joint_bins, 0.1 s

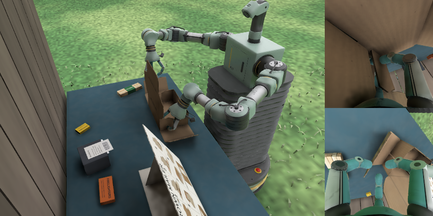R joints 87 50 -72 93 -112 110 101, 520 -235 127, 1 36 -93, 3 93 36, 34, tips 0 -25 132, 21 12 133, -21 12 133. L joints 82 34 -93 113 -161 95 143, 572 120 13, 56 -2 -83, 4 100 0, 1, tips 0 10 131, 5 -5 130, -6 -6 130. Torso joints 251. Base. Camera 866 1004 853, -24 -76 -61, -95 32 -3

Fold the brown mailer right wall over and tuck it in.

120 134 131 122 135 122 117 73 128 130 128 127 128 128 129 128 128 128 128 128 128 128 128 128 16 128 128 128 128 128 128 128 128 128 128 128 128 128
